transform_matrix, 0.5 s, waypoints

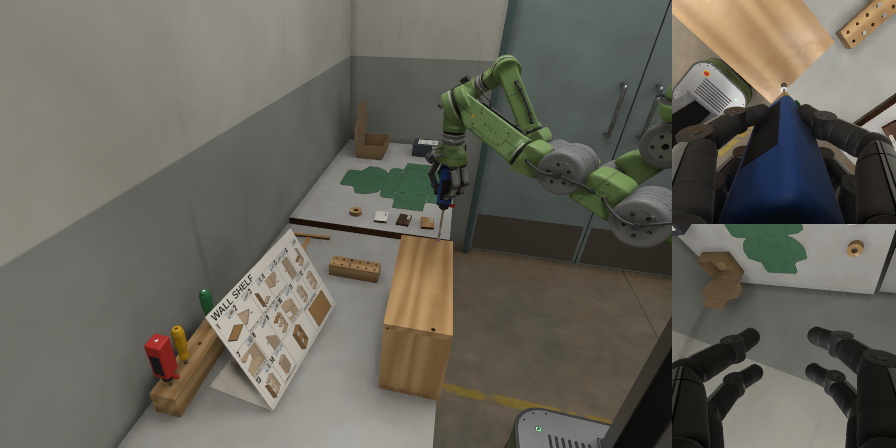R 639 -591 538, 67 -47 -58, 30 88 -36, 40, tips 19 -28 146, 18 28 147, -18 28 147, -18 -28 147. L 598 -144 400, -1 -2 -100, 72 -69 1, 21, tips 19 18 145, 18 -19 145, -18 -17 145, -18 17 145. Base. Camera 600 948 916, 25 -82 -51, -96 -29 -1
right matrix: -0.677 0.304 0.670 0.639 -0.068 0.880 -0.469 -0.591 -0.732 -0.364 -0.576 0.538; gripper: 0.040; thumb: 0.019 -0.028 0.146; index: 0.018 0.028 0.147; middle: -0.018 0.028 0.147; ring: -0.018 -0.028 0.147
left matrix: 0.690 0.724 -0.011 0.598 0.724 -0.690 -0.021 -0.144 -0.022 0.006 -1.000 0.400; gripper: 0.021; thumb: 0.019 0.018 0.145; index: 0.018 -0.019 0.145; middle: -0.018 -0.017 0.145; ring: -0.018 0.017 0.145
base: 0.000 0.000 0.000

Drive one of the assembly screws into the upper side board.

right matrix: -0.678 0.304 0.669 0.641 -0.068 0.881 -0.469 -0.591 -0.732 -0.364 -0.576 0.537; thumb: 0.019 -0.029 0.146; middle: -0.018 0.029 0.147
left matrix: 0.696 0.718 -0.018 0.598 0.718 -0.696 -0.015 -0.148 -0.023 -0.003 -1.000 0.387; gripper: 0.006; thumb: 0.018 -0.015 0.125; index: 0.018 0.028 0.113; middle: -0.018 0.028 0.113; ring: -0.018 -0.028 0.113
